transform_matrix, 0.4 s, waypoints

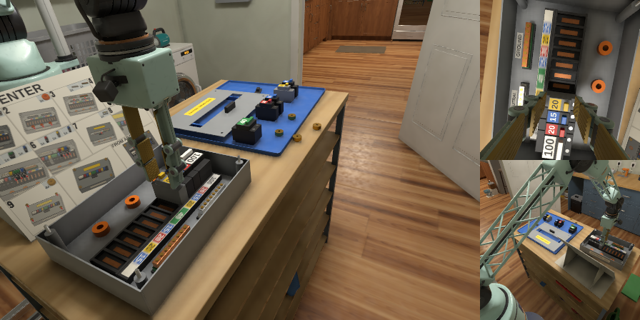R 899 -173 981, 0 0 -100, -100 -6 0, 54. Base. Camera 1305 -487 1312, -46 69 -55, 86 51 -9
matrix: 0.057 -0.998 0.001 0.899 -0.998 -0.057 -0.004 -0.173 0.004 -0.001 -1.000 0.981; gripper: 0.054
base: 0.000 0.000 0.000

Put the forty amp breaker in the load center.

matrix: 0.057 -0.998 0.001 0.901 -0.998 -0.057 -0.004 -0.123 0.004 -0.001 -1.000 1.029; gripper: 0.060
